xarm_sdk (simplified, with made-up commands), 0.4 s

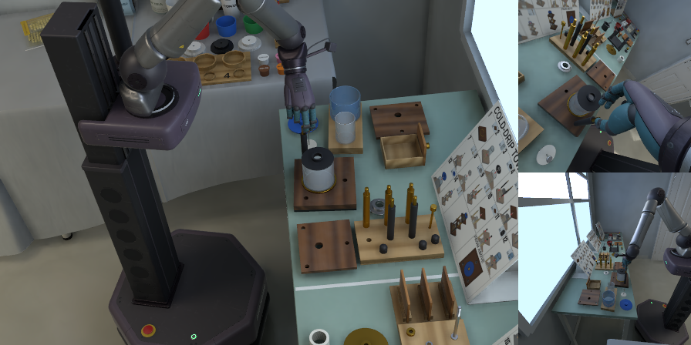R 437 100 201, -4 -1 -100, 36 -93 -1, 27, tips 15 26 125, 24 68 126, 6 68 126, -10 40 66, -21 39 59. Base. Camera 726 -1293 1490, -21 66 -72, 97 20 -10
arm.set_servo_cartesian([436.8, 100.1, 200.9, -179.6, 2.2, 20.9])
arm.set_gripper_position(240)
arm.move_thumb(15.1, 25.7, 124.8)
arm.move_index(23.9, 67.6, 125.7)
arm.move_middle(6.1, 68.0, 125.8)
arm.move_ring(-10.2, 40.1, 66.2)
arm.move_little(-21.2, 39.4, 59.5)
base.move(0.0, 0.0, 0.0)

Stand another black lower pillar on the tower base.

arm.set_servo_cartesian([504.7, 38.6, 228.1, -179.7, 1.6, 29.4])
arm.set_gripper_position(238)
arm.move_thumb(15.3, 25.6, 124.8)
arm.move_index(23.8, 67.7, 125.7)
arm.move_middle(6.1, 68.1, 125.8)
arm.move_ring(-10.3, 40.0, 66.2)
arm.move_little(-20.9, 39.5, 59.5)
